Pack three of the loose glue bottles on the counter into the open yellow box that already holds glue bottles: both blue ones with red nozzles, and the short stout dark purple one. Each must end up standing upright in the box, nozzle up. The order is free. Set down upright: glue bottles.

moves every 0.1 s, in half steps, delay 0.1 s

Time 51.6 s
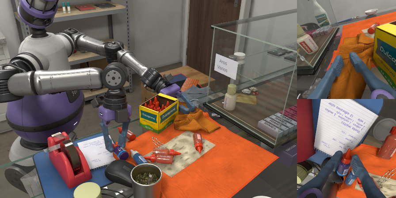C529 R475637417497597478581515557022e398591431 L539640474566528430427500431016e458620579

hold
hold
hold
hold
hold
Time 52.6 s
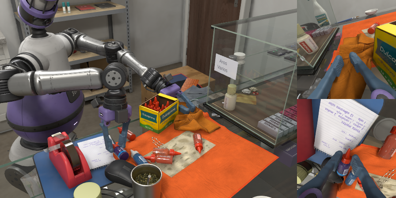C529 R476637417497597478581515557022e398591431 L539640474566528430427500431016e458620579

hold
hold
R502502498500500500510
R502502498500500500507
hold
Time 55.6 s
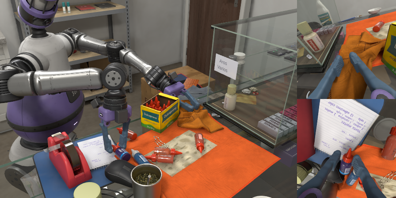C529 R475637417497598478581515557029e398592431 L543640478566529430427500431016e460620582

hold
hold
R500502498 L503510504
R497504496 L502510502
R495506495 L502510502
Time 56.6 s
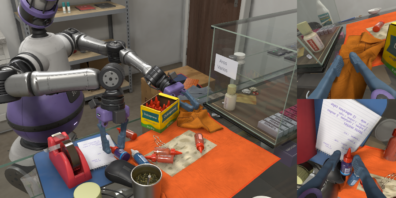C529 R474637416498598478581515557029e396592430 L543640478566528430427500431016e460620582

hold
hold
hold
hold
R499506496500502502509
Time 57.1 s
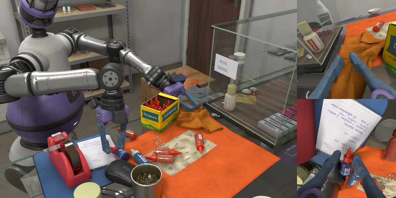C529 R474637416498598478581515557029e396592430 L543640478566528430427500431016e460620582

R500502498
R502502500505502495500
R506502501510500488500
R506502501511500485500
R506502501511500485500
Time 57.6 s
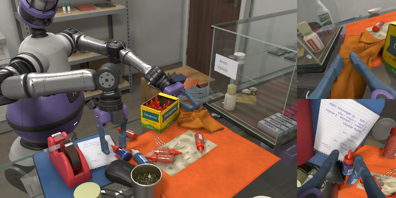C529 R475637416504598483581507558038e394593429 L543640478566528430427500431016e460620582

hold
hold
R502502502500500500500
hold
hold
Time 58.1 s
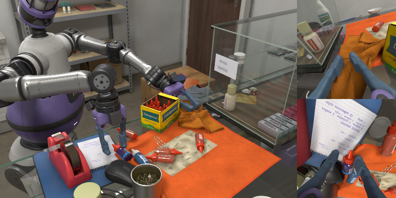C529 R475637417509599487582500558038e391594428 L543640478566528430427500431016e460620582

hold
hold
R504504499
R508506498
R508508498
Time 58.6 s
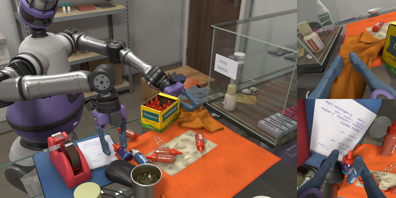C529 R475638417509599487582500558038e391594428 L543640478566528430427500431016e460620582

R506508499
hold
R502504500
hold
hold
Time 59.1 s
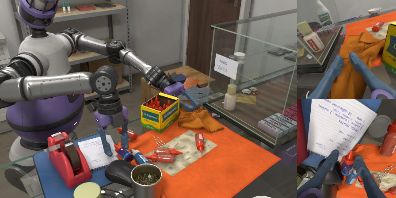C529 R476639417509599487582500558038e392595428 L543640478566528430427500431016e460620582

R500502498500500500477
hold
hold
R502504498
hold
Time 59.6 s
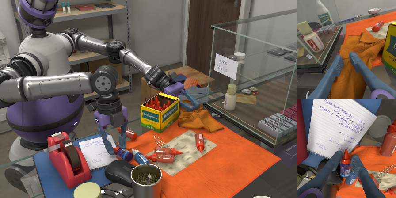C529 R476639417509599487582500558022e392595428 L543640478566528430427500431016e460620582

hold
R502500498
R502496498500500500490
R502492498
R500490500
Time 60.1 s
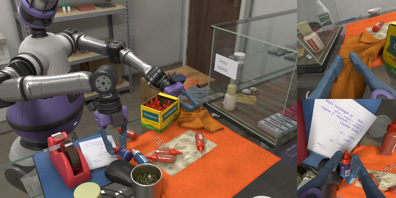C529 R476638417509599487582500558022e392594428 L543640478566528430427500431016e460620582

R500494500
hold
hold
hold
hold
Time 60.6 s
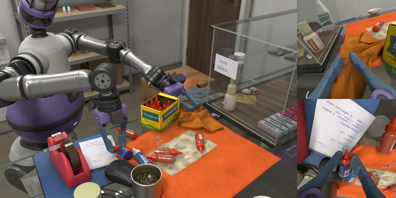C529 R476637417509599487581500558021e392594428 L543640478566528430427500431016e460620582

hold
hold
hold
hold
R499500496495488507500
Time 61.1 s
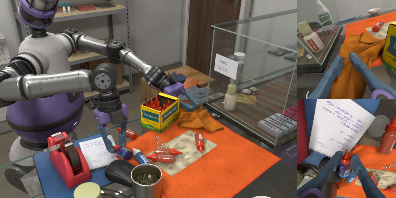C529 R476637417509599487581500558021e392594428 L543640478566528430427500431016e460620582

R495498495488474513500
R495498495486470513500
R495498495484470513500
R495500495484470513500
R495498497484470511500e499488504
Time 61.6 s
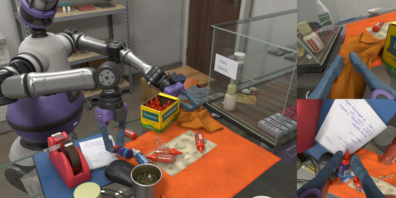C529 R475636416503597477564515575020e394593429 L543640478566528430427500431016e460620582

R495498495484468510500
R497498495482468510500
R497500496481470508500
R497498496481470506500
R497498496483468506500
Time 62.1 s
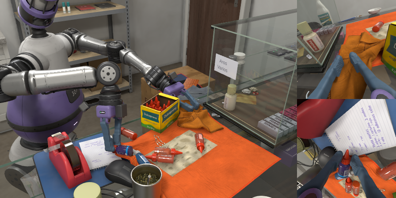C529 R474635415504593462538533586020e393591429 L543640478566528430427500431016e460620582

R499500496483468506500
R500500498480470504500
R500498498480470502504
R501498496482468500500
R503500495482468500500
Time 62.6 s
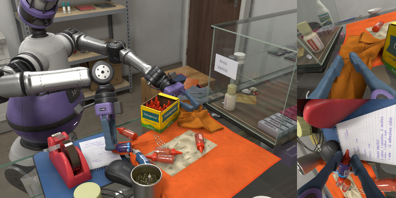C529 R473635415515585449510550586020e388592428 L543640478566528430427500431016e460620582

R503500495481468498500
R503500495483470497500
R504500497489482498500
hold
hold
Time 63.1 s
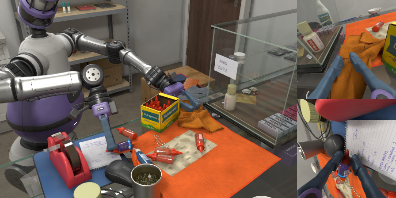C529 R474634414529577443491562578020e381595425 L543640478566528430427500431016e460620582

hold
hold
hold
hold
hold
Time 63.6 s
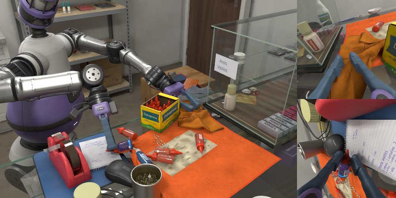C529 R474634414529577443491562578020e381595425 L543640478566528430427500431016e460620582

hold
hold
hold
hold
hold
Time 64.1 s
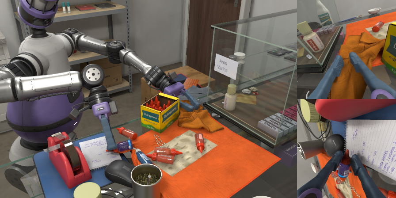C529 R474634414529577443491562578020e381595425 L543640478566528430427500431016e460620582

hold
R497502496
R493504495e492496500
R491506496
R493504495
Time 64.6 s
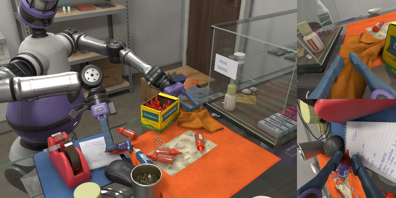C529 R473635413529577443491562578020e380595425 L543640478566528430427500431016e460620582

hold
hold
hold
hold
hold
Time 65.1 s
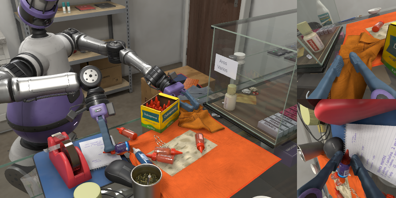C529 R472635413529577443491562578020e379595424 L543640478566528430427500431016e460620582

hold
hold
hold
hold
hold
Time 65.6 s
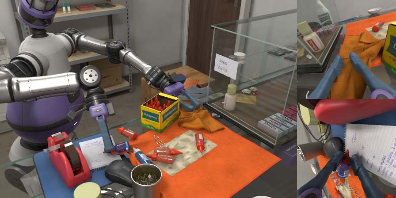C529 R472635413529577443491562578020e379595424 L543640478566528430427500431016e460620582

R495500497
R489500496
R485502495
R487502495
R487500495
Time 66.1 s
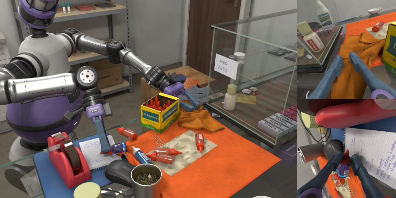C529 R470635412529577443491562578020e377596424 L543640478566528430427500431016e460620582

R487500495
hold
hold
R500502498
hold
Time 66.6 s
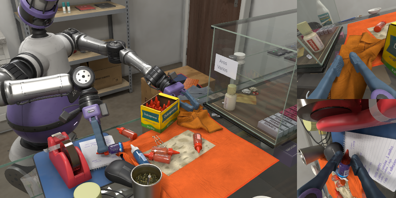C529 R468635412529577443491562578020e374597423 L543640478566528430427500431016e460620582

hold
hold
hold
hold
hold
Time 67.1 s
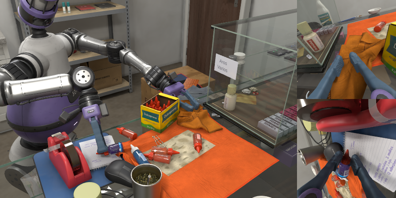C529 R467635412529577443491562578020e374598423 L543640478566528430427500431016e460620582

hold
hold
hold
hold
R499502496496500501500
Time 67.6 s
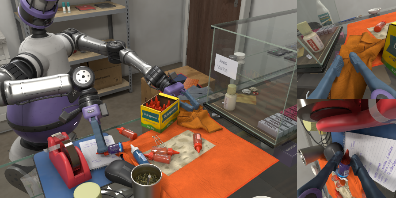C529 R467635412529577443491562578020e374598423 L543640478566528430427500431016e460620582

R497502495492502502500
R494502493490502502500
R494502493490502502500
hold
hold
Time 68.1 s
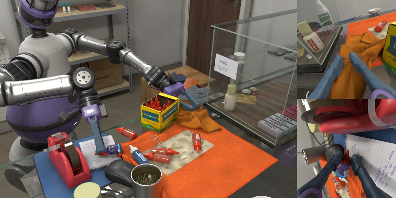C529 R466635411528573438491567574020e374598423 L543640478566528430427500431016e460620582

R500502498498500502500
hold
hold
R499502496500502500500
hold
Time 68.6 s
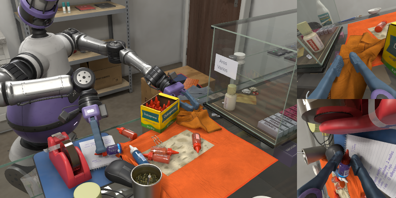C529 R466635411528573437490567573020e374598423 L543640478566528430427500431016e460620582

hold
hold
hold
hold
hold
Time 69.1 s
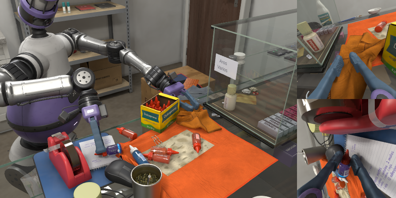C529 R466635411528573437490567574020e374598423 L543640478566528430427500431016e460620582

hold
hold
R498502500509514502500
R497502505517526505500
R498502509520528506500
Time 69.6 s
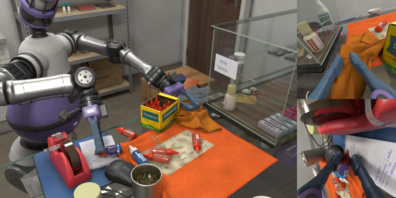C529 R466635411523576439494564577020e375597423 L543640478566528430427500431016e460620582

R498502509521528504500
R497502507521530504500
R498500509521530502500
R498500509520530500500
R497502507522530499500
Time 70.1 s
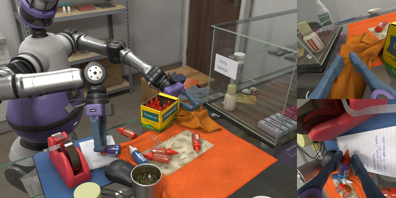C529 R465635414507587451515547587020e383593426 L543640478566528430427500431016e460620582

R502502508522530499500
R502500508520530498500
R502502508520530496500
R502502508521530494500e505496503
R504502507521530494500
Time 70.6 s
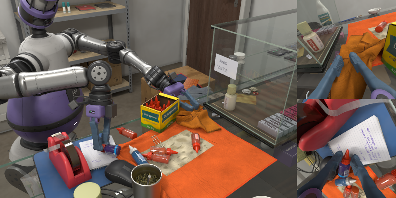C529 R465635416498595470539529587020e387593427 L543640478566528430427500431016e460620582

R504500507519530492500
R503502505519530492500
R503500505518530490500
R506500507518530488500
R507502505516528489500
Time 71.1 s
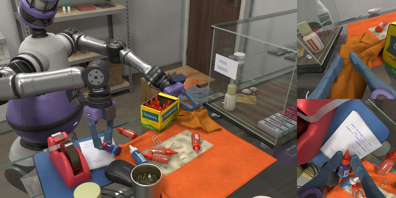C529 R466635419501599488563509577020e387593427 L543640478566528430427500431016e460620582

R504502501511518494500
hold
hold
hold
hold
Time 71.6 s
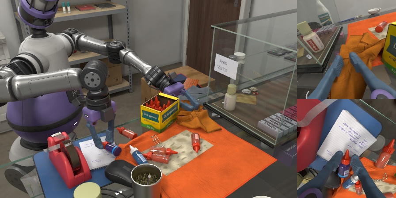C529 R467635420505600494571501571020e386594426 L543640478566528430427500431016e460620582

hold
hold
hold
hold
hold
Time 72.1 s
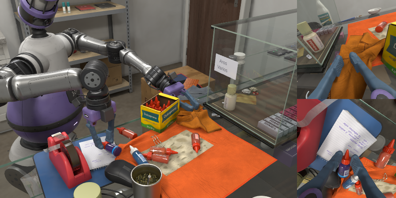C529 R467635420505600494571501571020e386594426 L543640478566528430427500431016e460620582

hold
hold
hold
hold
hold
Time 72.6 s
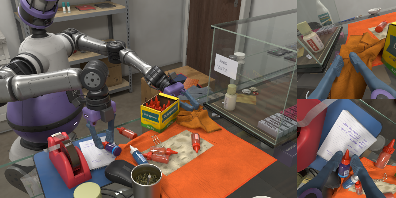C529 R467635420505600494571501571020e386595426 L543640478566528430427500431016e460620582

hold
hold
hold
hold
hold
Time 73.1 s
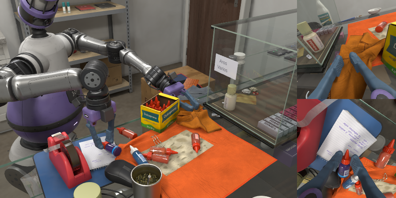C529 R467635420505600494571501571020e386595426 L543640478566528430427500431016e460620582

hold
hold
hold
R498496502
R495492505
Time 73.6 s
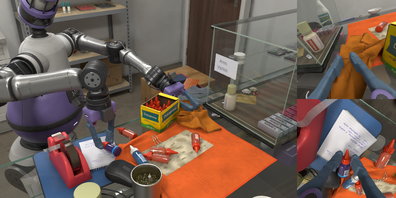C529 R467635420504600494571501571020e386595426 L543640478566528430427500431016e460620582

R495490505
R495492505
R496494503
hold
hold
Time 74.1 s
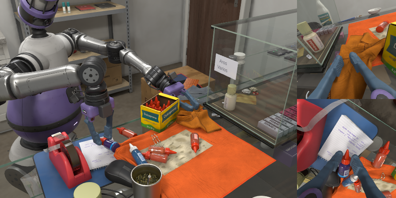C529 R466633421504600494571501571020e385594426 L543640478566528430427500431016e460620582

hold
hold
hold
hold
hold
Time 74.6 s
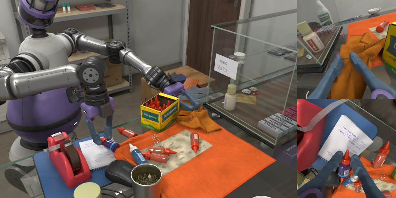C529 R466633421504600494571501571020e385594426 L543640478566528430427500431016e460620582

hold
hold
hold
hold
hold
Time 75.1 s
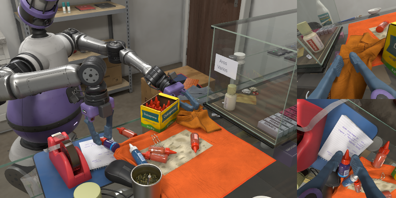C529 R466633421504600494571501571020e385594426 L543640478566528430427500431016e460620582

hold
hold
R501508506500512502500
R503514514502522502500
R505518515502524502500
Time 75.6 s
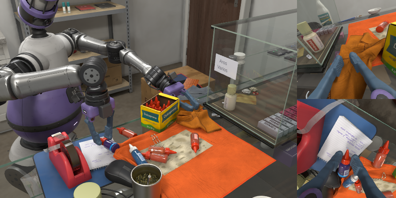C529 R466634422504600494574501567020e385594426 L543640478566528430427500431016e460620582

R505518515503524504500
R505516513503522504500
R502512512502518502500
R501508506502512502500
hold
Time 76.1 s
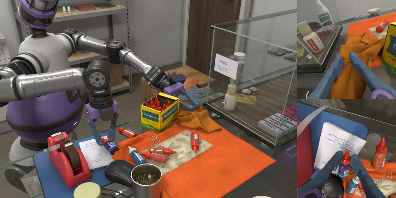C529 R467637426501600496586501551020e387595426 L543640478566528430427500431016e460620582

hold
hold
hold
hold
R502502500500500500500
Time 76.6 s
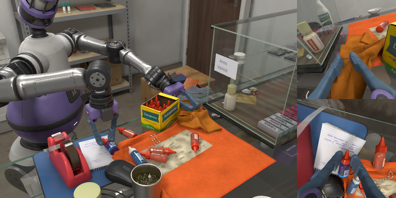C529 R467637426501600497586501551020e387595426 L543640478566528430427500431016e460620582

hold
hold
hold
hold
hold
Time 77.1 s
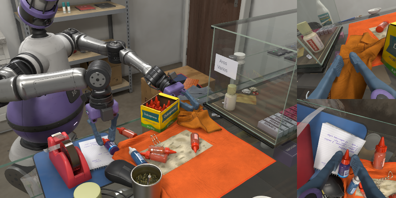C529 R467637426501600496586501551020e387595426 L543640478566528430427500431016e460620582

hold
hold
hold
hold
hold
